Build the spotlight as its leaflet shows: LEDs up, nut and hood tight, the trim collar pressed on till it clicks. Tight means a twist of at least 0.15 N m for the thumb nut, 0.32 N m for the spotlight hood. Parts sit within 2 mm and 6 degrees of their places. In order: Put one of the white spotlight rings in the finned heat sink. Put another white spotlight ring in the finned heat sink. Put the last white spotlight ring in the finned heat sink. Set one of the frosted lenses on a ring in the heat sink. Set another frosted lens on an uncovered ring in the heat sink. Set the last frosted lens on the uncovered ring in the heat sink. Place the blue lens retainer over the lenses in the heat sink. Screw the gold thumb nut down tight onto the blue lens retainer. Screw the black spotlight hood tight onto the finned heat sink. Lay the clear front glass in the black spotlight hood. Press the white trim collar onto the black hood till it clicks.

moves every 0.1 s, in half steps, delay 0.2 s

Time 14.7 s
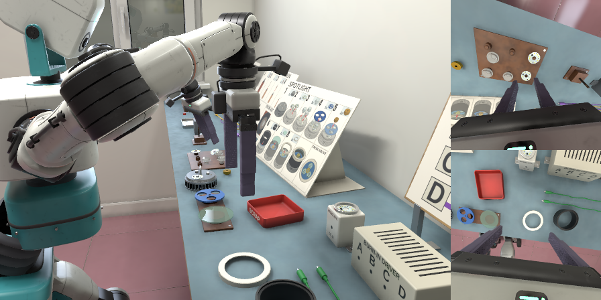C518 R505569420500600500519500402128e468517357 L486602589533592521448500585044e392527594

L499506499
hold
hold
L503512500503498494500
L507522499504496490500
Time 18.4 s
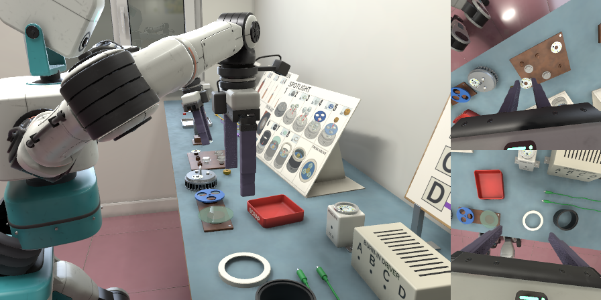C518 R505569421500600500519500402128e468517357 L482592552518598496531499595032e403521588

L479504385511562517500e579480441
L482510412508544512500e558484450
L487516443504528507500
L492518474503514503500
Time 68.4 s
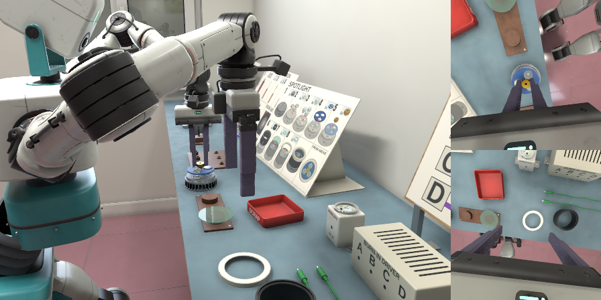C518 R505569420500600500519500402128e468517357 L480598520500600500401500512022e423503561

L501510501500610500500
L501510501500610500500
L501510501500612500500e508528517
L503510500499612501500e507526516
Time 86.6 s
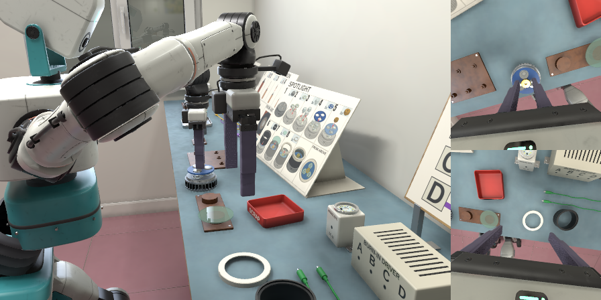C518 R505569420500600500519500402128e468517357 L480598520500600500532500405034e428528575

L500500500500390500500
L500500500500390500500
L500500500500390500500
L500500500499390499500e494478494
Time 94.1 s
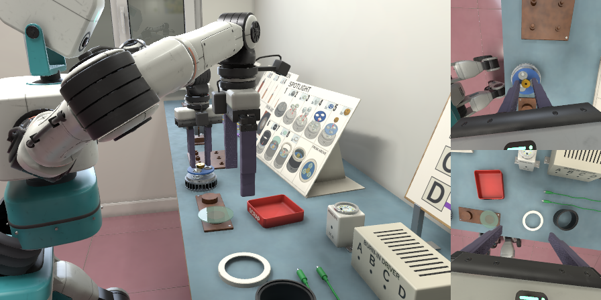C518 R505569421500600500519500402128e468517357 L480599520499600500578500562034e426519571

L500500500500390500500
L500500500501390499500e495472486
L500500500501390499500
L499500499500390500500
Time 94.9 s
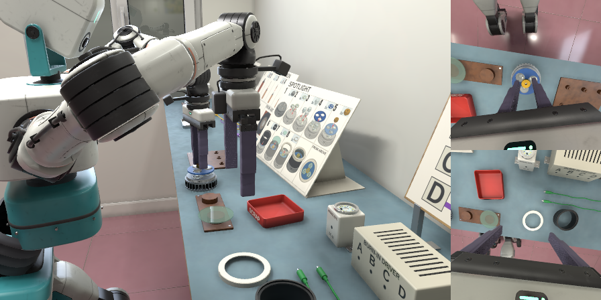C518 R505569421500600500519500402128e468517357 L480598520500600500437500578034e424508566

L499500499500392500500
L500500500500392500500
L500500500500398500479
L500500500500436500500
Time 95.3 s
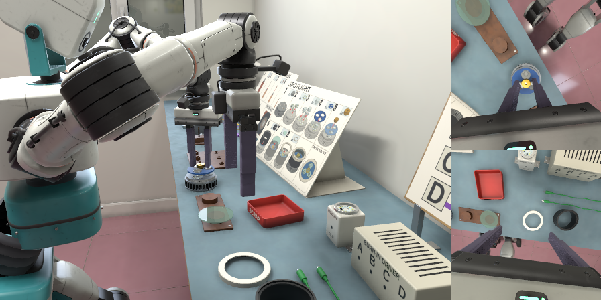C518 R505569421500600500519500402128e468517357 L480599520500600500400500505034e423502561

hold
L500500500500498500500
hold
hold
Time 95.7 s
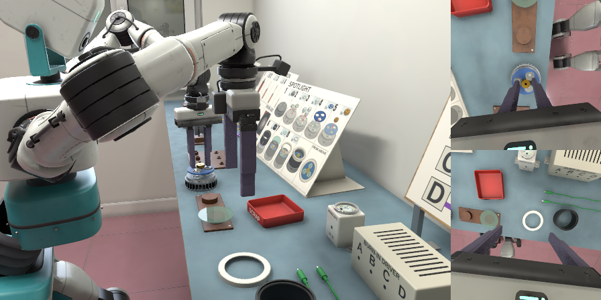C518 R505569420500600500519500402128e468517357 L480599520500600500406500466023e423500559

hold
hold
L500502500500546500500
L500506500500594500500e507524521
L500510500500608500500
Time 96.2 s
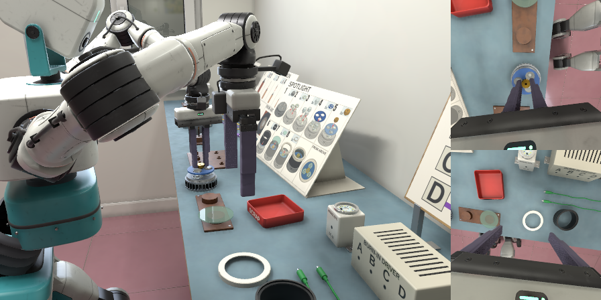C518 R505569420500600500519500402128e468517357 L480599520500600500402500480022e423501560

L500514500500610500500
L500514500500610500500
L500514500500610500500
L500514500499610501500
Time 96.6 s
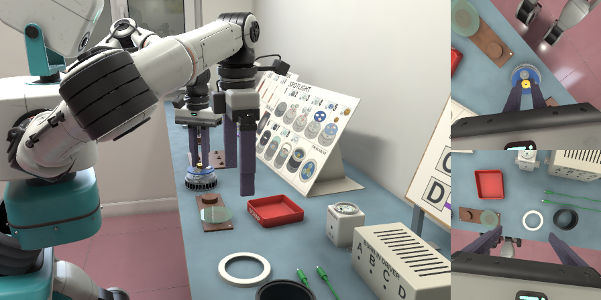C518 R505569420500600500519500402128e468517357 L480599520500600500419500559022e424507565

L500514500499610501500e507528516
L500514500500610500500e505524511
L500514500500610500500e507528513
L500514500499610501500e507530513
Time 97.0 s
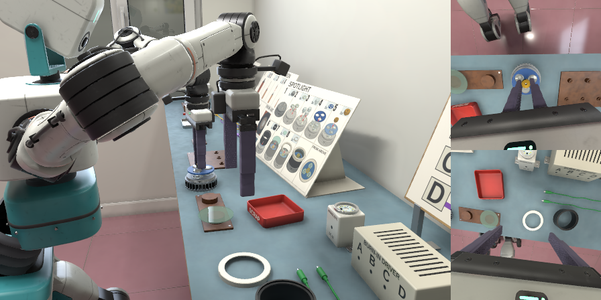C518 R505569420500600500519500402128e468517357 L480599520500600500490500600022e425513569

L500514500499610501500e508528512
L500514500499610501500e507526510
L500514500500610500500
L500514500500610500500
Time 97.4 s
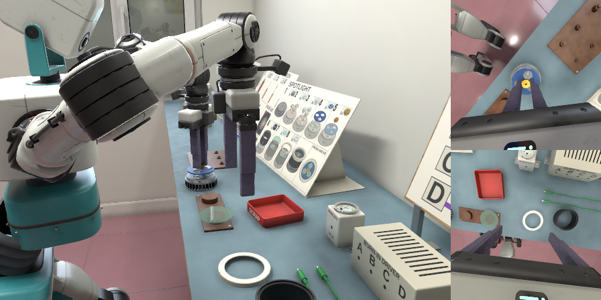C518 R505569420500600500519500402128e468517357 L480599520500600500568500574022e426518571

L500514500500610503500
L499514499500610503500
L499514499500610500500e506522506
L499514499500612500500e504518504
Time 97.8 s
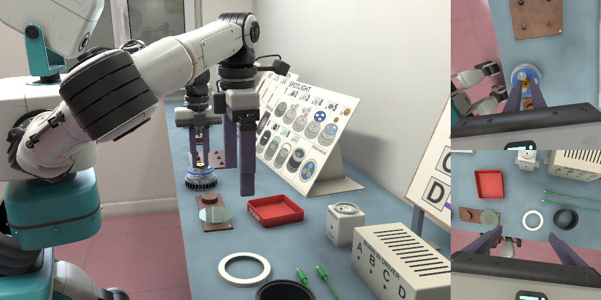C518 R505569420500600500519500402128e468517357 L480599520500600500600500499022e427523573

L499514499500608503500e506520503
L499514499500588503500e506518503
L499514499500568500500
L499514499500558500500
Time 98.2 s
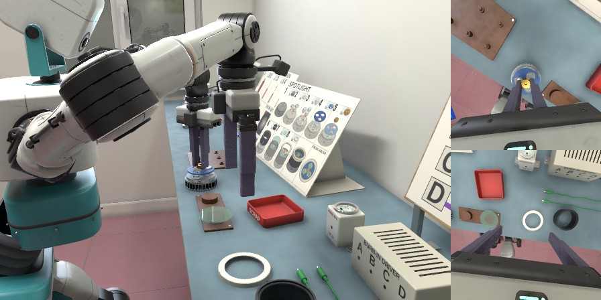C518 R505569420500600500519500402128e468517357 L480599520500600500572500430022e427526574

L499514499500552503500
L499514499500534503500
hold
hold
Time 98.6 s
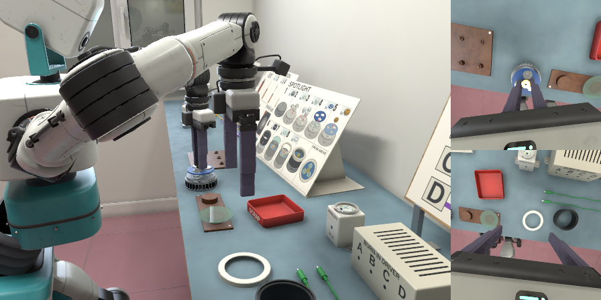C518 R505569420500600500519500402128e468517357 L480599520500600500543500410022e428528574

L500500500500500500500
hold
hold
hold
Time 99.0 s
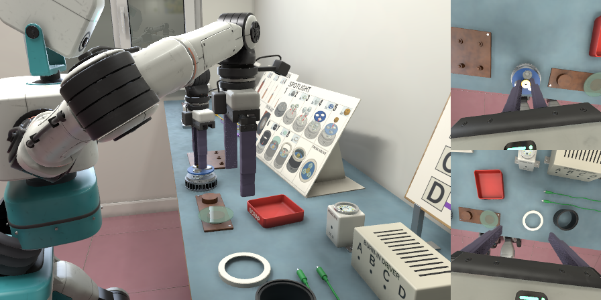C518 R505569420500600500519500402128e468517357 L480599520500600500543500410022e428528574

L500500500500500500512
hold
hold
hold
hold
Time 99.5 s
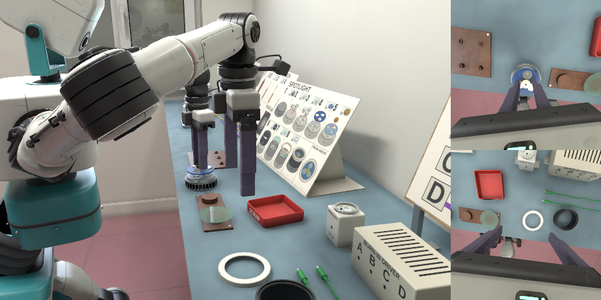C518 R505569420500600500519500402128e468517357 L480599520500600500543500410034e428527574

hold
R503506489499500501485 L500494500500504500500
R509514475 L498484504
R515528452 L495472527500498500500
R523540431 L490466556499492501500
R529548417 L484472584499486501500
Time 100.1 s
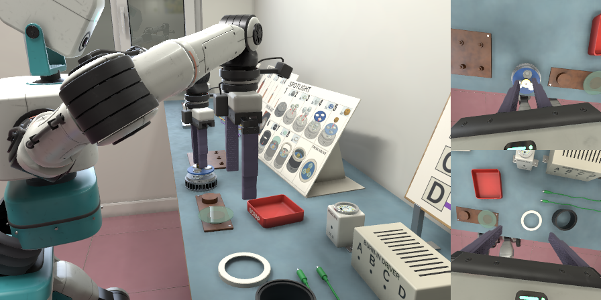C518 R506571417500600500519500402128e467521353 L479596521500600500542500409034e426526576

R532550409 L480480607500482500500
R532552403499500499500 L479484617501480501500e431504546
R532554403 L479484617501480501500e434502538
R532554409 L479484617501480501500e437506532
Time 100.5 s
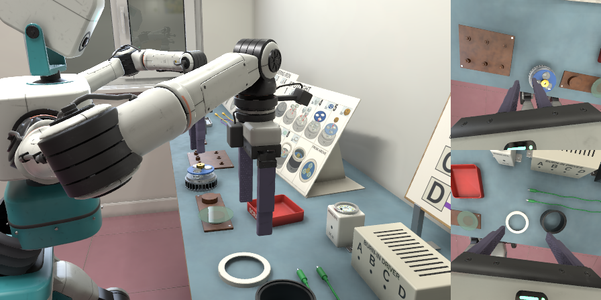C518 R514583395499600501519501402113e461535345 L475590545500600499554500416034e412527586

R530550422 L480486618501478501500e443508527
R524544447 L479484617503480500500
R519534474 L480484613503482500500
R512524492 L484488593500486500500
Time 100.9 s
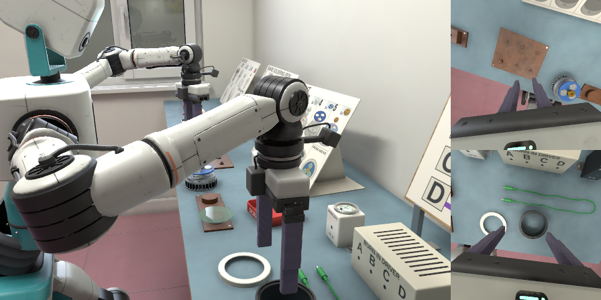C518 R519593379499600501519501402113e457543341 L471587568500600499565500424034e399529592

R508514500 L487492570500490500500
R504508502 L493494548503494500500
R503506500 L496496531503496500500
L498498518
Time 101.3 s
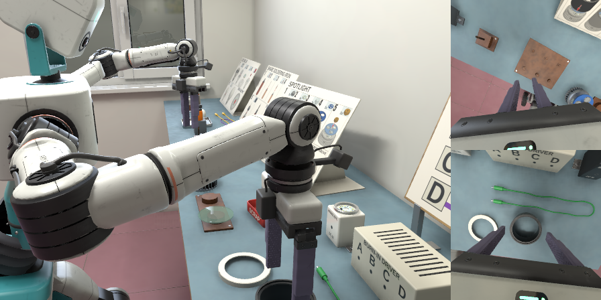C518 R522598377500600500519500402113e457543341 L467584587500600499572499431034e394530594

L498498513
hold
hold
hold
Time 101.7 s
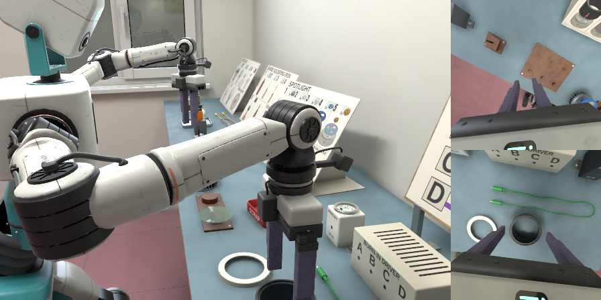C518 R522599377500600500519500402113e457543341 L467584591500600500573500432034e393531595

R499512501
R499524501
R500534500
R500536500
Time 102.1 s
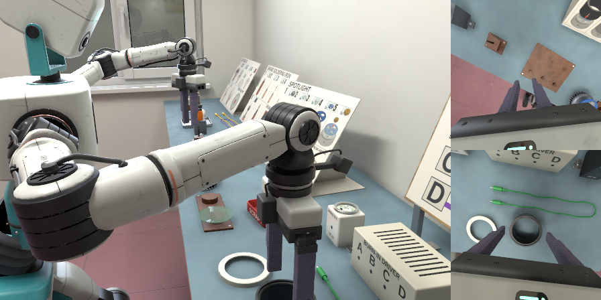C518 R522601378500600500519500402113e457544341 L467584591500600500573500432034e393531595

R499530501
R500524500
R500518500
R500514500
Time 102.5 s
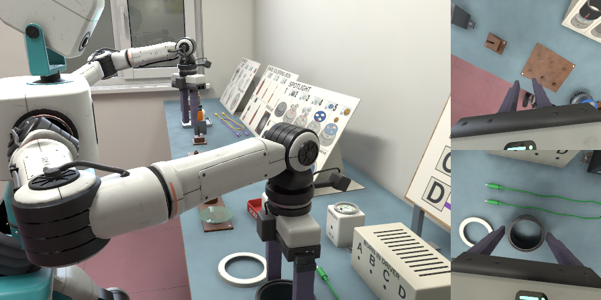C518 R522608378500600500519500402113e457545341 L467584591500600500573500432034e393531594

R500510500
R500506500
hold
R500502500
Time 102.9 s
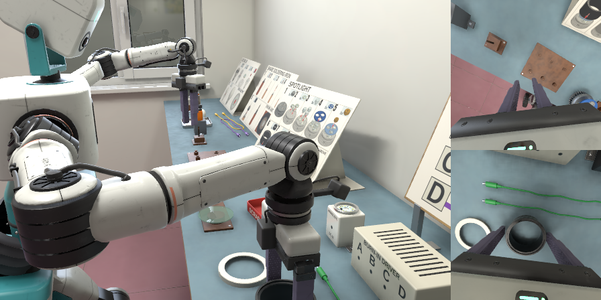C518 R522610378500600500519500402113e457546340 L467584591500600500573500432034e393531594

R500500500500500500470
hold
hold
hold
hold
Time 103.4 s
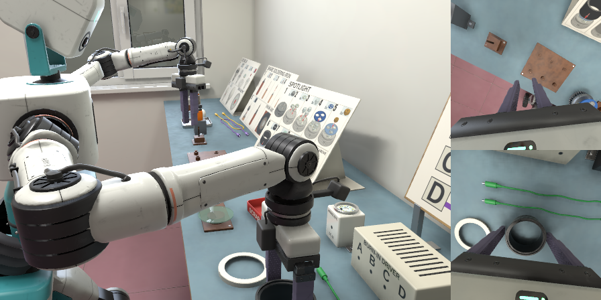C518 R522611378500600500519500402107e457546340 L467584591500600500573500432034e393531594

hold
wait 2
R500486500
R500466503500498500500
R495434513500492500500
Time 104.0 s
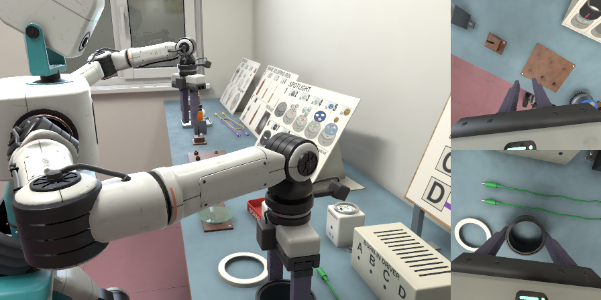C518 R522610378500600500519500402095e457546340 L467584591500600500573500432034e393531594

R492410530500486500500
R482414562500480500500
R474434591499478501500e532466522
R469462610499476501500e539464529
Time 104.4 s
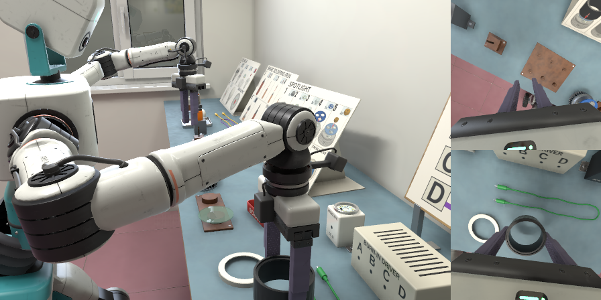C518 R519593385500600500529500404095e459541342 L467584591500600500573500432034e393531594

R463486618501472501500e540458536
R463494621501470501500
R463498621501470501500
R464502622503470500500
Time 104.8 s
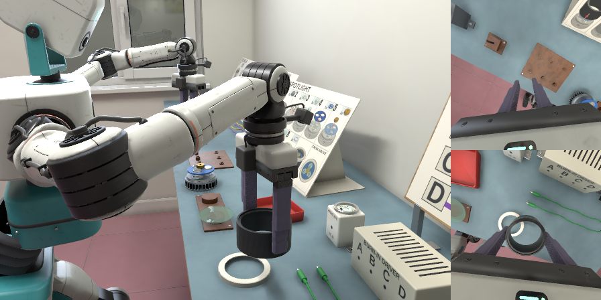C518 R513588407500600499545499411095e469532351 L467584591500600500573500432034e393531594

R464502622503470500500e549458569
R463500624501468501500e548454579
R463500624501466501500e544456590
R464500622503468500500e541466596
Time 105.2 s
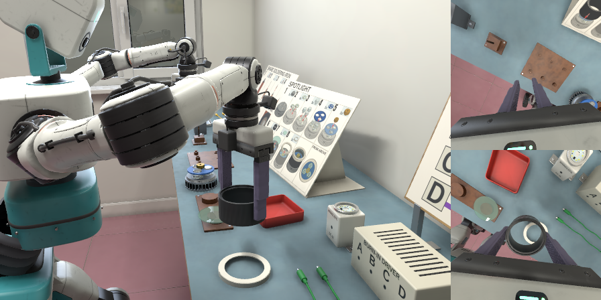C518 R505587434500600498565499424095e480522367 L467584591500600500573500432034e393530594

R466500624504468502500e536474601
R466502624504468502500e530478607
R467502622503468500500e524484612
R464500622503470500500e516490615
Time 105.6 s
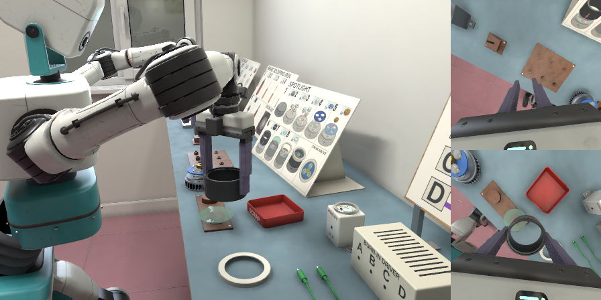C518 R497588461500600499582500443095e488515390 L467584591500600500573500432034e393531594

R464500622501472499500e507496618
R466500624501472499500e498500620
R466500624503474500500e489504619
R467502622503476500500e480510616
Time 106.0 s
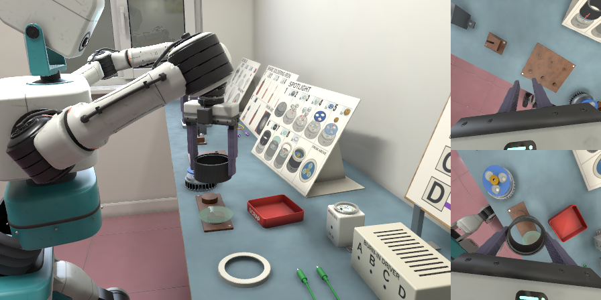C518 R488588487500600499593500463095e490513417 L467584591500600500573500432034e393530594

R470502617503478500500e473516611
R476510594503484500500e474518586
R486516566503490497500
R496518537
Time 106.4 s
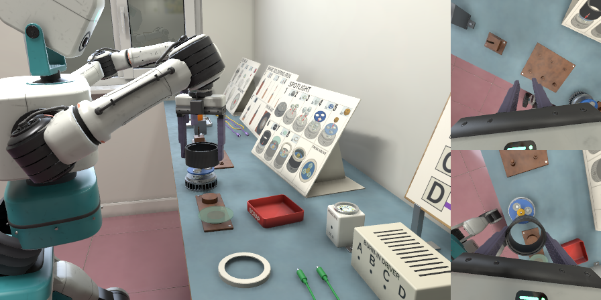C518 R480589515499600499598501481095e484517441 L467584591500600500573500432034e393531594

R501516516503498500500
R501512507
hold
R501502501
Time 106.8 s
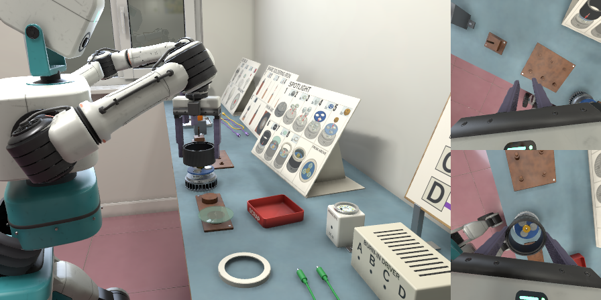C518 R479592520499600500599501483095e483519445 L467584591500600500573500432034e393531594

hold
R500500500
hold
R500500500
R503510500
R504520502
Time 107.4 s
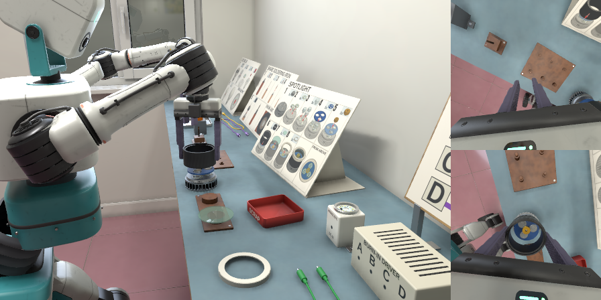C518 R479593520499600500599501483095e483519445 L467584591500600500573500432034e393531594

R501528501
R500532500
R500528500
R500520500
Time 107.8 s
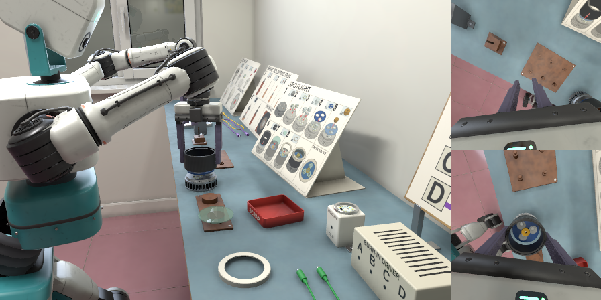C518 R480598520499600500599501483095e484522446 L467584591500600500573500432034e393531594

R500514500
R500512500
R500508500
R500506500
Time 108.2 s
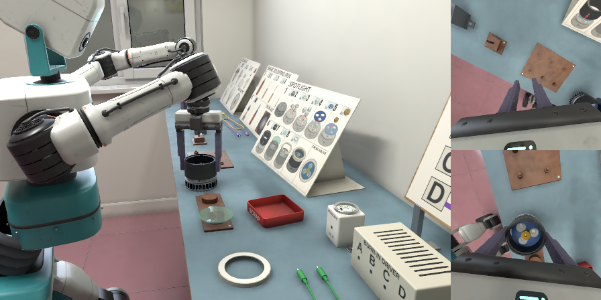C518 R480602520500600500599500483095e484524446 L467584591500600500573500432034e393531594

hold
hold
R500506500500550500500
R500508500500598500500e493484501
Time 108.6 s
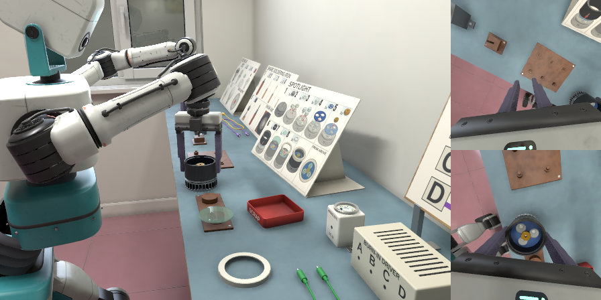C518 R480603520500600500599500483095e484524446 L467584591500600500573500432034e393531594

R500510500500614500500e490480504
R500510500500616500500e490482504
R500510500500618500500e489482505
R500510500500618500500e486480505
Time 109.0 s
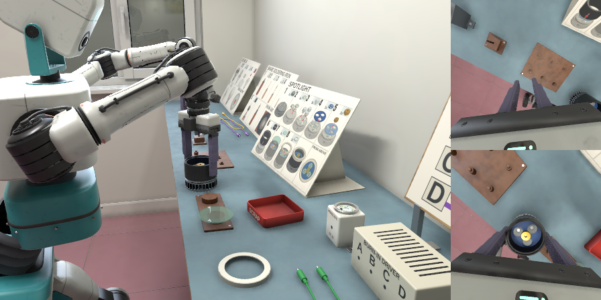C518 R480603520500600500546500411095e482520447 L467584591500600500573500432034e393530595

R500510500500616500500e486480505
R500510500500616500500e484480507
R500510500500616500500e481478509
R500510500500616500500e480478511
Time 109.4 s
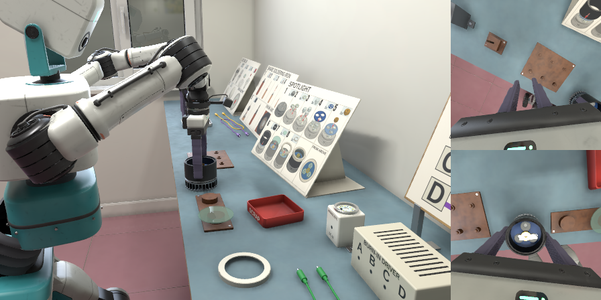C518 R480603520500600500471500404095e479515448 L467584591500600500573500432034e393531594

R500510500500618500500e478478512
R500510500500618500500e486486508
R500510500500616500500e494496506
R500510500500616500500e498502504
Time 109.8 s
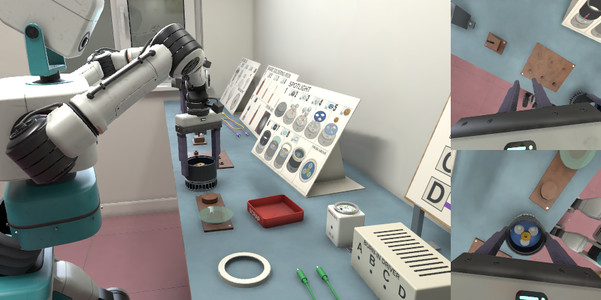C518 R480603520500600500404500473095e475510450 L467584591500600500573500432034e393531594

R500510500500616500500e503506503
R500510500500616500500e503504503
R500510500500616500500e500502503
R500510500499618501500e503506503
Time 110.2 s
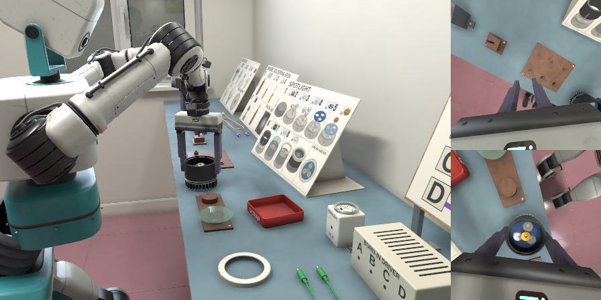C518 R480603520500600500412500548095e475510450 L467584591500600500573500432034e393530594

R500510500499618501500e503506503
R500510500500616500500e500504503
R500510500500616500500e501506501
R500510500499616501500e504508502
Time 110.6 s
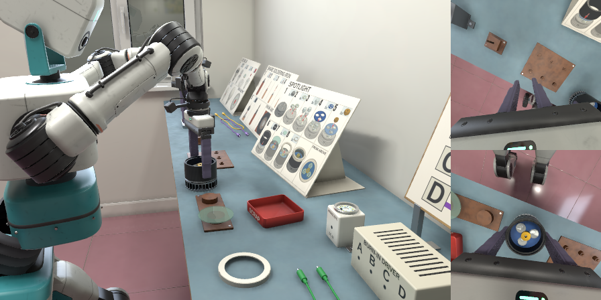C518 R480603520500600500493500600095e474510450 L467584591500600500573500432034e393531595

R501510499500616500500e503504503
R500510500500618500500e501504501
R500510500500618500500
R500508500500608500500
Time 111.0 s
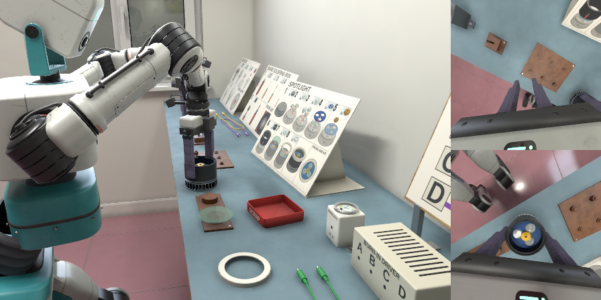C518 R480603520500600500566500576095e475510450 L467584591500600500573500432034e393531594

R500504500500568500500
R500500500500524500511
hold
hold
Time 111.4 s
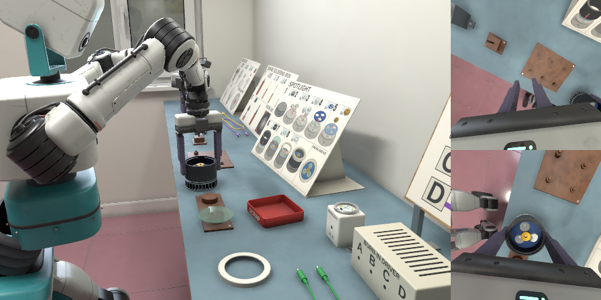C518 R480603520500600500594500533095e472508451 L467584591500600500573500432034e393531594

hold
hold
hold
R500500500500452500500
R500500500500404500500
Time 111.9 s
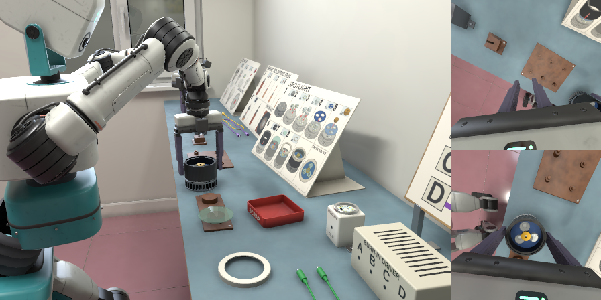C518 R480603520500600500594500533106e472508451 L467584591500600500573500432034e393531594

R501500499500388500500
R500500500500386500500
R500500500500386500500
R500502500500388500500
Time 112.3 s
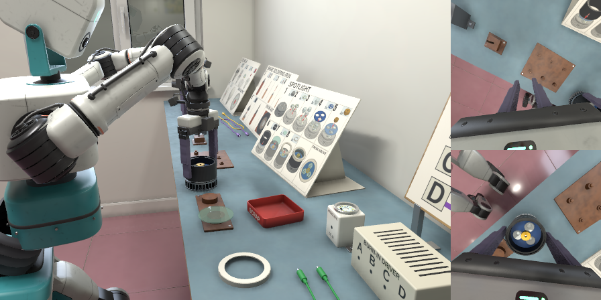C518 R480603520500600500532500595106e477513449 L467584591500600500573500432034e393531594

R500502500500388500500
R500500500500386500500
R500500500500386500500
R500500500500388500500e511518497
